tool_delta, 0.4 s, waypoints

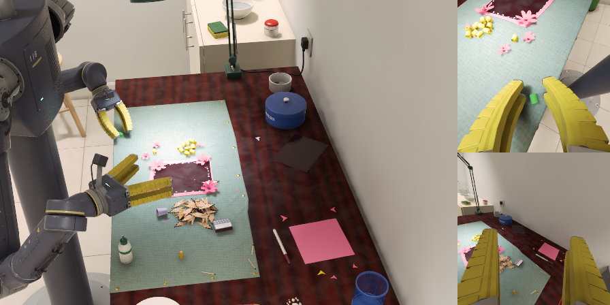R -184 951 1107, 73 7 68, 68 -10 -72, 110. L -387 1305 1733, 45 69 -56, -78 0 -63, 32. Camera 1324, 0 63 78, 100 1 0

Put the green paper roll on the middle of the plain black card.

R500500500 L500500500500500500479
